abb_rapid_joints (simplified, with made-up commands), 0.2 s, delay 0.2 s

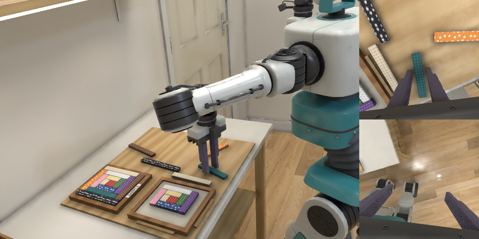R joints 115 54 -89 129 -65 97 -104, 316 -197 251, 0 0 -100, 0 -100 0, 128. L joints 89 86 -112 138 73 -75 61, 277 324 29, 0 0 -100, 11 -99 0, 34. Torso joints 354. Camera -473 916 669, 75 -50 -43, -59 -80 -11
T_ROB_R: MoveAbsJ [115.3,54.1,-88.9,128.7,-64.6,97.4,-103.6], v10, fine, tool0;
T_ROB_R: g_MoveTo 128.0;
T_ROB_L: MoveAbsJ [89.5,85.5,-112.0,137.7,72.9,-74.8,60.6], v10, fine, tool0;
T_ROB_L: g_MoveTo 33.6;
Set_torso [353.9];

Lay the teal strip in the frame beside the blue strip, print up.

T_ROB_L: g_MoveTo 15.6;
